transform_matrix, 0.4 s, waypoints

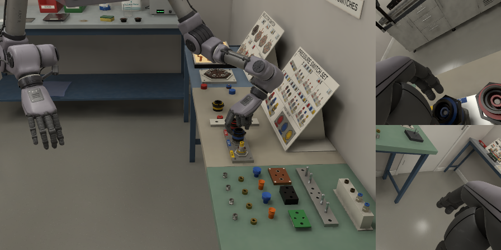R 350 -300 214, 0 0 -100, 100 0 0, 96, tips 15 -12 123, 26 105 124, 5 106 125, -16 106 122, -40 102 103. L 435 340 74, 0 0 -100, 17 98 0, 54, tips 16 -12 124, 24 -82 125, 5 -80 126, -12 -43 56, -28 -40 51. Base. Camera 1361 -521 781, -72 49 -49, 56 83 1
right matrix: -0.001 1.000 0.000 0.350 1.000 0.001 0.000 -0.300 0.000 0.000 -1.000 0.214; gripper: 0.096; thumb: 0.015 -0.012 0.123; index: 0.026 0.105 0.124; middle: 0.005 0.106 0.125; ring: -0.016 0.106 0.122; little: -0.040 0.102 0.103
left matrix: -0.985 0.175 0.002 0.435 0.175 0.985 0.001 0.340 -0.002 0.001 -1.000 0.074; gripper: 0.054; thumb: 0.016 -0.012 0.124; index: 0.024 -0.082 0.125; middle: 0.005 -0.080 0.126; ring: -0.012 -0.043 0.056; little: -0.028 -0.040 0.051
base: 0.000 0.000 0.000

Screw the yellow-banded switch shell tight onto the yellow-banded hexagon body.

right matrix: -0.004 1.000 0.000 0.350 1.000 0.004 -0.002 -0.300 -0.002 0.000 -1.000 0.214
left matrix: -0.945 -0.326 0.002 0.388 -0.326 0.945 0.000 0.362 -0.001 0.000 -1.000 0.097; gripper: 0.069; thumb: 0.015 -0.004 0.124; index: 0.024 -0.089 0.125; middle: 0.005 -0.089 0.126; ring: -0.012 -0.041 0.065; little: -0.027 -0.038 0.058
